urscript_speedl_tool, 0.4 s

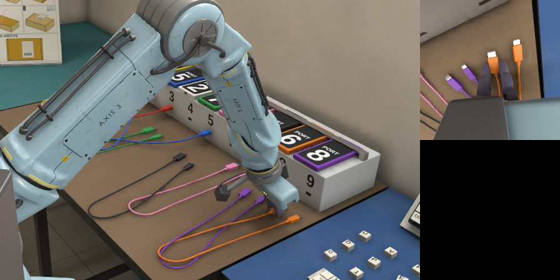R 166 664 977, 30 94 17, 51 0 -86, 15. Base. Camera 679, 3 47 88, 100 -6 0

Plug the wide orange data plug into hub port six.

speedl(in_tool([0.002, -0.001, -0.008, 0.00, 0.00, 0.00]), a=5)
rq_move(255)
set_base([0.000, 0.000, 0.000])
